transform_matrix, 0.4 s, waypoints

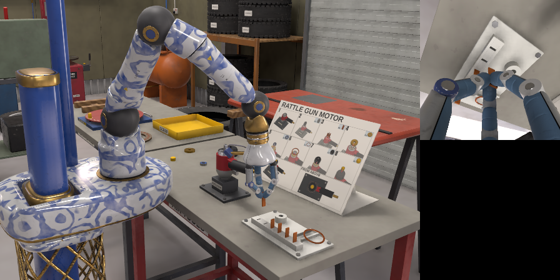R 336 -333 111, 7 -8 -99, 100 7 7, 0, tips 0 -7 145, 7 3 146, -7 3 146. Base. Camera -423 -1263 637, 51 81 -30, 85 -53 0
matrix: -0.065 0.995 0.071 0.336 0.994 0.071 -0.085 -0.333 -0.089 0.066 -0.994 0.111; gripper: 0.000; thumb: 0.000 -0.007 0.145; index: 0.007 0.003 0.146; middle: -0.007 0.003 0.146
base: 0.000 0.000 0.000

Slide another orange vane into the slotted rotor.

matrix: -0.301 0.920 0.251 0.356 0.923 0.347 -0.167 -0.197 -0.241 0.182 -0.953 0.204; thumb: 0.000 0.000 0.142; index: -0.004 -0.003 0.139; middle: 0.004 -0.002 0.139
